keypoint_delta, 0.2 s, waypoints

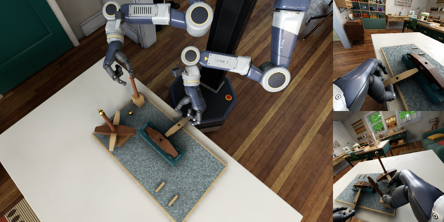R -154 595 412, 57 57 -59, -72 0 -70, 12, tips 15 27 124, 15 66 126, 6 43 74, -10 40 66, -22 39 59. L 53 703 294, -45 77 -45, -72 -1 70, 18, tips 17 -24 106, 17 -70 107, 6 -43 74, -10 -40 66, -21 -39 59. Base. Camera 733, -2 90 43, 100 2 0

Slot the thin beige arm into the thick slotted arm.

R500500500497500497504500503t500500500i499501500m500500499r500500499l501500500 L496526496500500500500500500t500500500m500500500r500500499l500500500 B499500500
